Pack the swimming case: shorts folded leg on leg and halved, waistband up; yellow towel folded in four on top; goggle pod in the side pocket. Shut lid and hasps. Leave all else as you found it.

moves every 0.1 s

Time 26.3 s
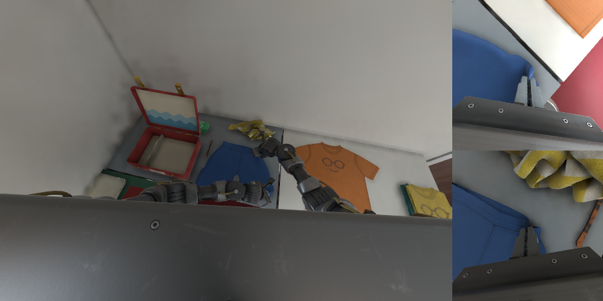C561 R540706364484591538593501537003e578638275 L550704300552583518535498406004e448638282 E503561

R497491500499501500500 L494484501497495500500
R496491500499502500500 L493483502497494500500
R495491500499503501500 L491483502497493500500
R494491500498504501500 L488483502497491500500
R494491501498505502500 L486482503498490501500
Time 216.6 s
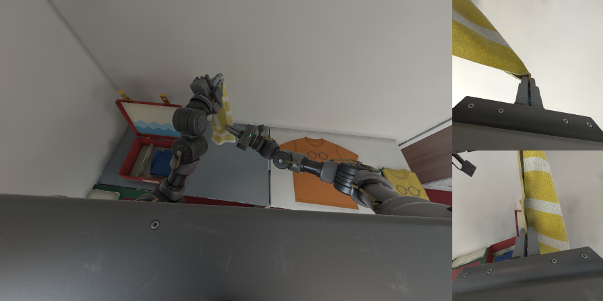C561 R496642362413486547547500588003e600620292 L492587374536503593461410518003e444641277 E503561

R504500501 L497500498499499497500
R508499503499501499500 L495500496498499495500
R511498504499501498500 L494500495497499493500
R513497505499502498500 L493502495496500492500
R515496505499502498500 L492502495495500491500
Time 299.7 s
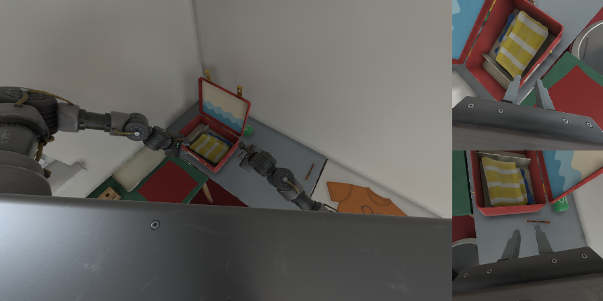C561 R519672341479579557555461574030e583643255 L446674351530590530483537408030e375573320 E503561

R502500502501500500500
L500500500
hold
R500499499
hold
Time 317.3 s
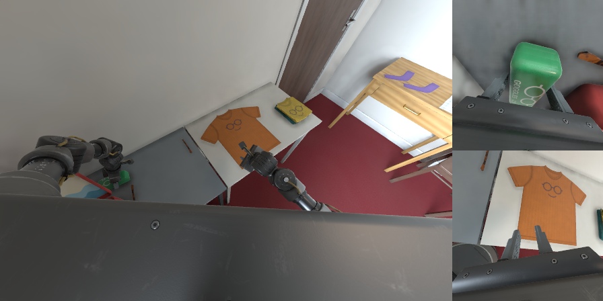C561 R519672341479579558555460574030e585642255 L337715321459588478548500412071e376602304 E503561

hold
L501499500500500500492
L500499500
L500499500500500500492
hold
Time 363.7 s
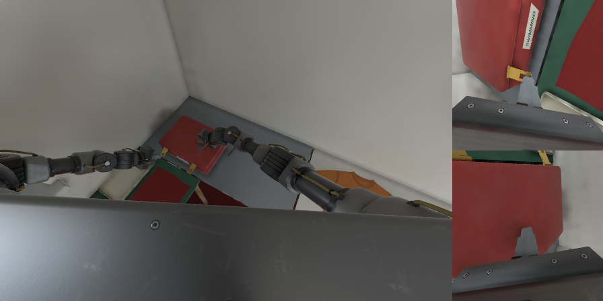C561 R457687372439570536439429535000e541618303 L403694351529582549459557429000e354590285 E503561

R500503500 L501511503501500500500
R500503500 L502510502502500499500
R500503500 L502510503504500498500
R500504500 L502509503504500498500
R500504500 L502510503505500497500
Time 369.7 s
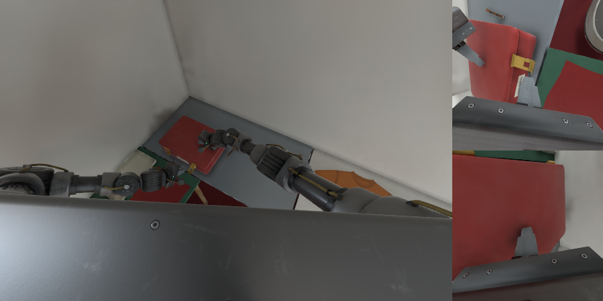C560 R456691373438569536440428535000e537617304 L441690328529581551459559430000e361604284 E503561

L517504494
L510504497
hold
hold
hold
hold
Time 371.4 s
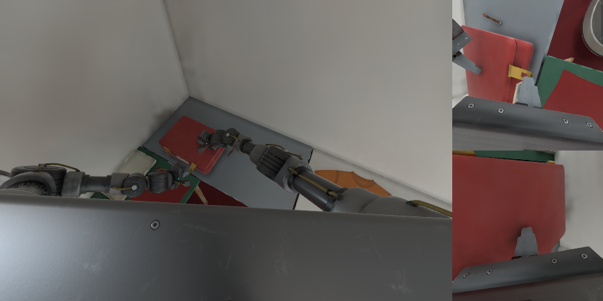C560 R456691372438569536440428535000e537617304 L446693327529582550459557429000e365608286 E503561

L501511504
L501511504
L501510504501500499500
L501510504502500498500
L501510504503500498500
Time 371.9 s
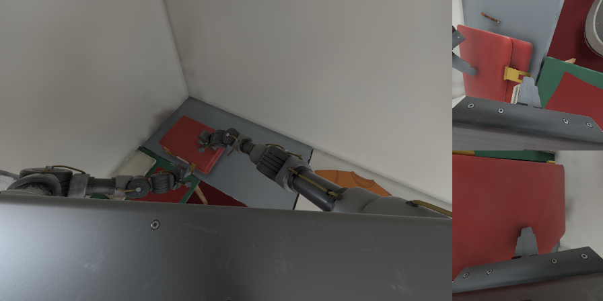C560 R456691373438569536440428535000e537617304 L446698328530580551460559430000e367610285 E503561

L501510504504500498500
L501510504504500498500
L501511505505500497500
L501511506505500497500
L502511506505500497500
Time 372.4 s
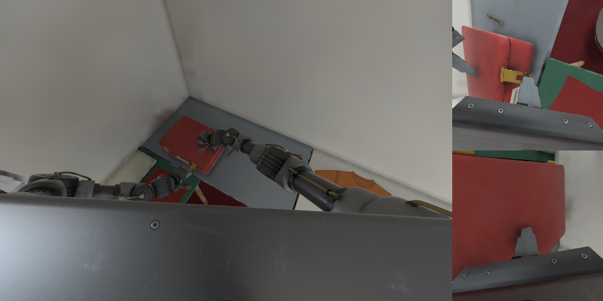C560 R456691373438569536440428535000e537617304 L447702329533574558463567435000e369614282 E503561

L502510507504500498500
L502509507504500498500
L502509508505500498500
L503509508505500497500
L503509508504500497500
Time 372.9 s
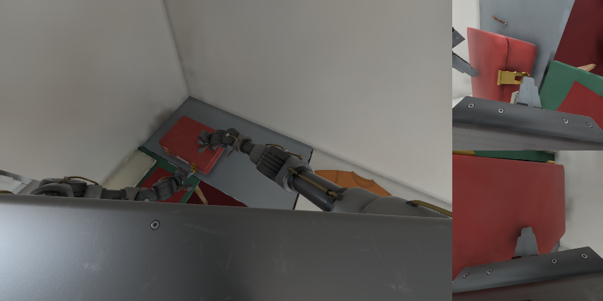C560 R456691373438569536440428535000e537617304 L448705332537568564466574441000e372619280 E503561

L503508508504500498500
L503507508503500498500
L503507509503500498500
L503506509503500498500
L503506509
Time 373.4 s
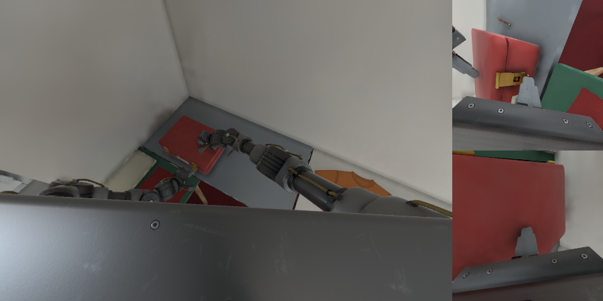C560 R456691373438569536440428535000e537617304 L450707334539562568469578446000e376622279 E503561

L504506509501500499500
L504506510
L504505509
L503504509
L502503509500500500500
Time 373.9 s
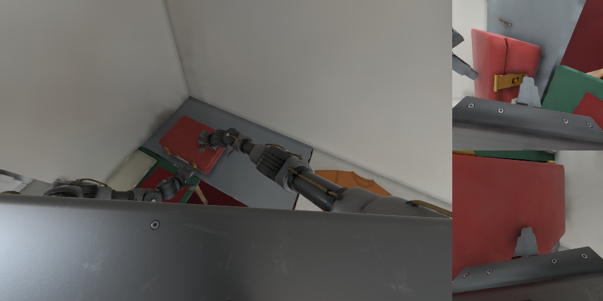C560 R457691373438569537440428534000e537617305 L451708336540562568469579446000e378623280 E503561

hold
hold
R503503498 L500499504
R506496496 L496495499499500501500
R510490494 L493491494
R512484493 L493489489499500501500e488490500
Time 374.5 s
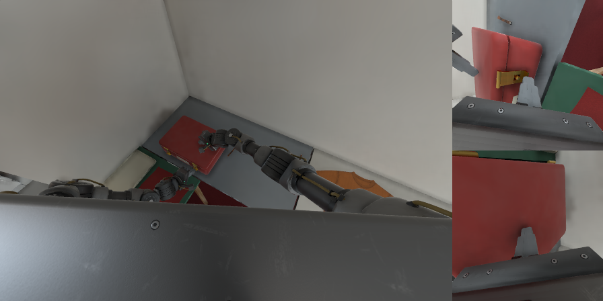C561 R459689370439570536439429535000e544620301 L450706333539563567469578446000e376621277 E503561

R510480492 L493488486498500501500e488490499
R508483492500499500500 L492489488e488491497
R504489497 L494494493e492494496
L497498498
hold
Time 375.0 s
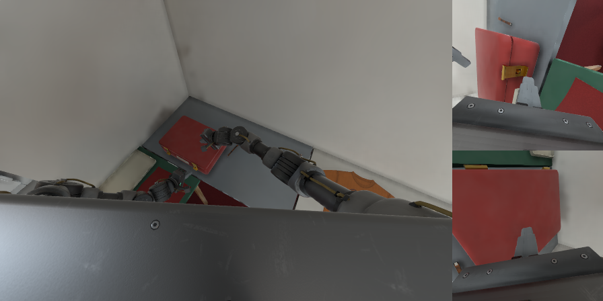C561 R462682368439571535439429535000e551622301 L447702330539564566468577444000e371618277 E503561

hold
R501500499
hold
hold
L501500499
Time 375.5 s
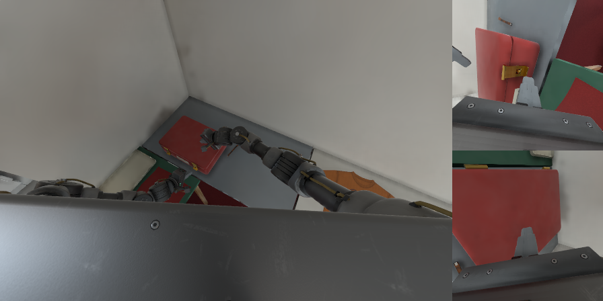C561 R462683368439570535439429535000e551622301 L447702330539564566468577444000e371618277 E503561

L502500498
R501500500
hold
hold
hold
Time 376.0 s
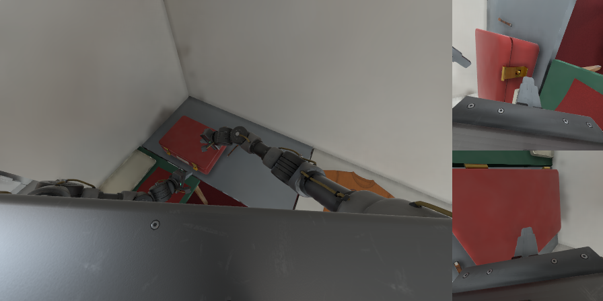C561 R462683368439570535439429535000e551622301 L447702329539564566468577444000e371618277 E503561

R505496497499500499540 L495497499499500500540
R511492493499500499540 L489493497499500501540
R518488489499500499540e521510491 L483489496498500501540
R520487486499500499540e523511490 L481488496498500501540
R524486484499500498540e526509490 L477486496497500502540
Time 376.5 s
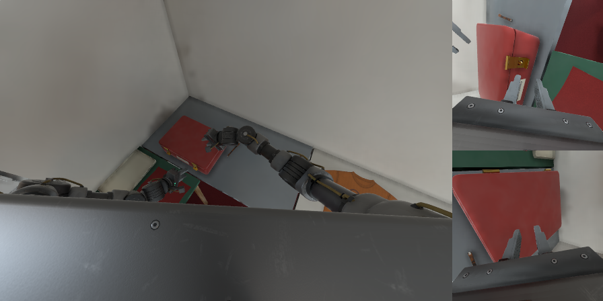C561 R469678364440572534438431536035e558625298 L440698328538567564467575442036e366613276 E503561

R525486483499500498540 L475486496497500502540
R527487482499500498540 L472484498497500502540
R529488480499500498540 L471484498497500501540
R531489479499500498539 L470484498497500501538
R531490479 L470485499498500501500
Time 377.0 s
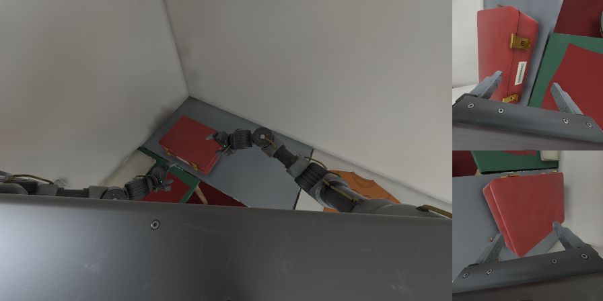C561 R483671354443575534435434537107e572629293 L426691327536571561465571438108e355601274 E503561

R530491479499500499500 L470485501498500502500
R528492479 L472487501498500502500
R526494480499499499500 L473488502498500501500
R524496481499499499500 L476489501498500501500
R521496484499500499500 L479491501498500501500
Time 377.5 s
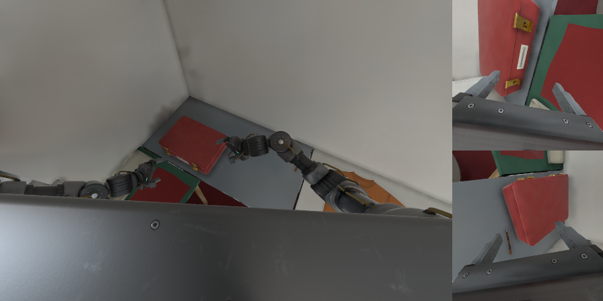C561 R497668344444576533434435538110e586630287 L413684327534574559463568436110e348589271 E503561

R517498486499500499500 L483493502
R510499492 L489496502
hold
hold
R500500501 L500500500
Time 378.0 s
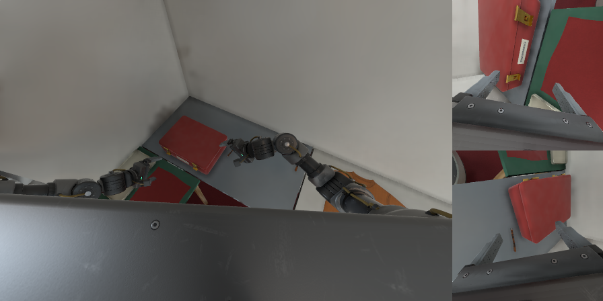C561 R500668341444577532434436538110e590630285 L409683328534574558463567436110e346585270 E503561

hold
hold
hold
hold
hold
hold
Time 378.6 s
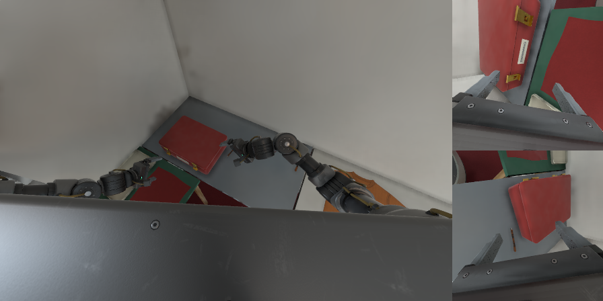C561 R500668341444577532434436538110e590630285 L409683328534574558463567436110e346585270 E503561

hold
hold
hold
hold
hold
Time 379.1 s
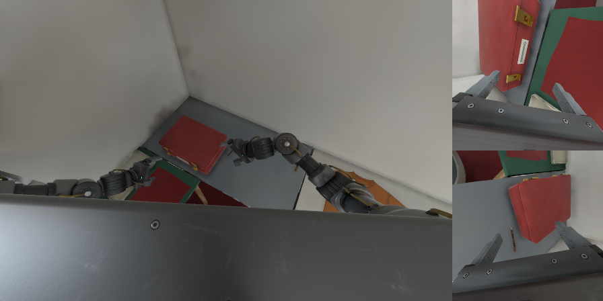C561 R500668341444577532434436538110e590630285 L409683328534574558463567436110e346585270 E503561

done
